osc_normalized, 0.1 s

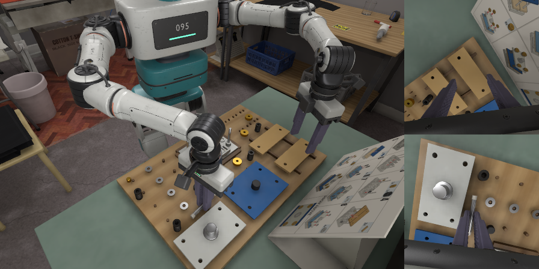R 600 -182 37, 0 0 -100, -95 -32 0, 11. L 601 164 104, 0 1 -100, 97 -26 0, 72. Base. Camera 890 -369 619, -62 38 -69, 51 86 1

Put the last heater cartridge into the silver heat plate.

[0.000, 0.000, 0.050, 0.000, 0.001, 0.049, 0.88, 0.000, 0.000, 0.000, 0.000, 0.000, 0.000, -0.13, 0.000, 0.000, 0.000]
